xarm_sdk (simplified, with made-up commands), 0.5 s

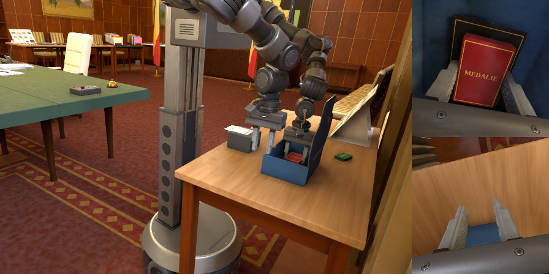R 449 -264 152, 0 0 -100, -100 -10 0, 35. L 465 34 27, 0 0 -100, -100 -9 0, 58. Base. Camera 781 -1012 469, -55 76 -35, 79 61 7
right.set_servo_cartesian([449.2, -263.7, 152.3, -179.8, -0.1, -84.3])
right.set_gripper_position(272)
left.set_servo_cartesian([465.2, 34.5, 26.8, -179.8, -0.1, -84.8])
left.set_gripper_position(446)
base.move(0.0, 0.0, 0.0)

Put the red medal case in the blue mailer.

left.set_servo_cartesian([465.4, 34.5, 27.6, -179.8, -0.1, -84.8])
left.set_gripper_position(531)
